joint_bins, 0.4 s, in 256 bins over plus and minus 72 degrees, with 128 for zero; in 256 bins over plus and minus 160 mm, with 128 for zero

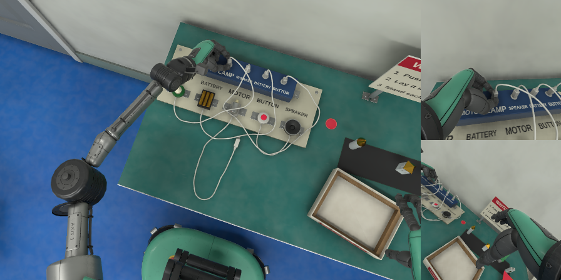R joints 111 104 -67 136 -93 62 -152, 437 -313 295, 34 6 -94, 93 16 34, 96, tips 15 -12 123, 21 106 124, 4 106 125, -13 107 122, -28 104 102. L joints 80 33 -69 58 84 -30 37, 766 139 64, 18 -66 -73, -98 -17 -9, 3, tips 18 -34 124, 16 -60 126, 6 -45 63, -10 -43 56, -22 -42 51. Torso joints 185. Base. Camera 366 48 994, 17 7 -98, 31 -95 -1

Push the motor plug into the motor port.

128 128 128 128 128 128 128 255 128 128 128 128 128 128 128 128 128 128 128 128 128 128 128 131 135 129 137 127 123 127 39 126 134 128 127 122 127 128 130 134 128 130 133 128 129 131 128 128 128 128
